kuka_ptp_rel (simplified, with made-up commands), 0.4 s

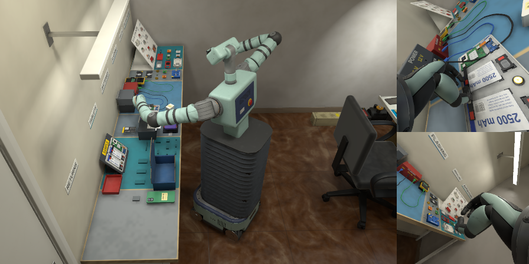R joints 67 131 -76 139 5 -22 110, 428 -401 272, 56 -5 -83, 82 16 55, 0, tips 15 30 90, 15 49 92, 6 37 63. L joints 67 38 -60 63 91 -53 5, 639 133 13, -1 0 -100, -75 66 1, 6, tips 15 -26 91, 15 -53 92, 5 -36 62. Torso joints 243. Base. Camera -689 1437 1450, 41 -62 -66, -83 -55 0

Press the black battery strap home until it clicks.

R: GRIP(0.0)
L: PTP_REL {A1 -0.27, A2 -3.13, A3 4.74, A4 -7.52, A5 11.99, A6 -5.70, A7 -22.57}
